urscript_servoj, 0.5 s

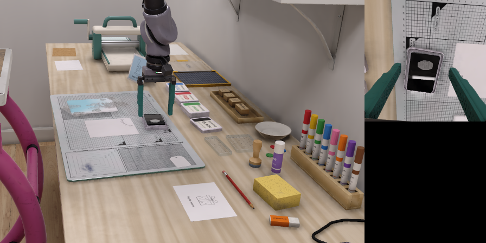R joints -14 56 14 104 -37 27 -47, 724 136 816, 0 0 -100, -100 -1 0, 80. Camera 404 -1141 1328, 28 88 -38, 96 -28 6
servoj([-0.2426, 0.9798, 0.2460, 1.8177, -0.6482, 0.4780, -0.8262])
rq_move(0)

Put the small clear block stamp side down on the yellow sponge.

servoj([-0.2541, 1.0123, 0.2306, 1.8059, -0.6518, 0.4486, -0.8096])
